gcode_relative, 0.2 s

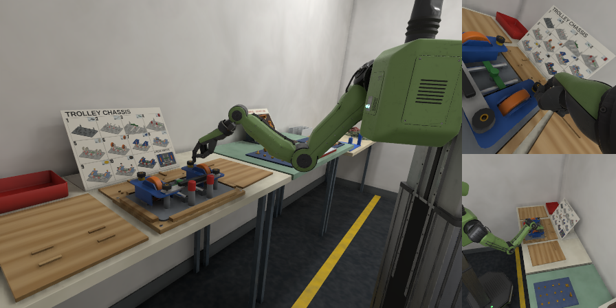R 614 -185 94, 2 1 -100, 99 -10 2, 0, tips 33 78 94, 16 99 123, 5 40 64, -10 37 59. Base. Camera 398 732 383, 13 -96 -26, -99 -15 6

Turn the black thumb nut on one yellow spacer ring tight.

G91 G1 X13.3 Y-1.5 Z-4.2 A-0.9 B1.3 C0.3 S0.0
M100 (index) 2.4 -1.9 0.5
M100 (base) 0.0 0.0 0.1
